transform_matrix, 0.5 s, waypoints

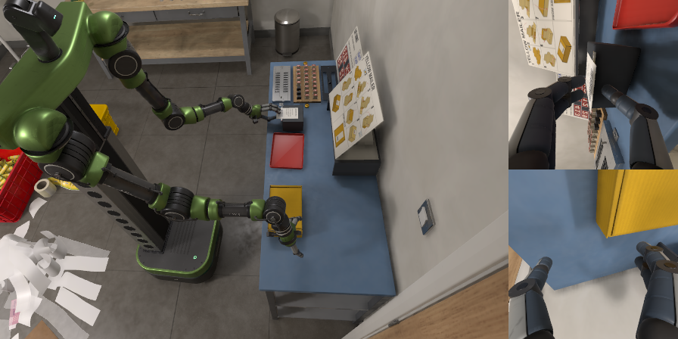R 766 -207 939, 34 30 -89, -16 95 26, 123, tips 0 -71 145, 12 69 147, -12 70 147. L 614 495 874, 99 8 -14, -14 -1 -99, 24, tips 0 21 145, 12 -20 147, -12 -21 147. Base. Camera 760 -684 2155, -14 53 -83, 99 13 -9
right matrix: -0.926 -0.157 0.342 0.766 -0.053 0.954 0.296 -0.207 -0.373 0.256 -0.892 0.939; gripper: 0.123; thumb: 0.000 -0.071 0.145; index: 0.012 0.069 0.147; middle: -0.012 0.070 0.147
left matrix: 0.076 -0.140 0.987 0.614 -0.997 -0.011 0.075 0.495 0.000 -0.990 -0.141 0.874; gripper: 0.024; thumb: 0.000 0.021 0.145; index: 0.012 -0.020 0.147; middle: -0.012 -0.021 0.147
base: 0.000 0.000 0.000

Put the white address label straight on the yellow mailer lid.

right matrix: -0.926 -0.157 0.342 0.766 -0.053 0.954 0.295 -0.208 -0.373 0.256 -0.892 0.939; thumb: 0.000 -0.070 0.145; middle: -0.012 0.070 0.146
left matrix: 0.077 -0.148 0.986 0.615 -0.997 -0.014 0.076 0.495 0.003 -0.989 -0.149 0.873; gripper: 0.009; thumb: 0.000 0.013 0.146; index: 0.012 -0.011 0.147; middle: -0.012 -0.013 0.147
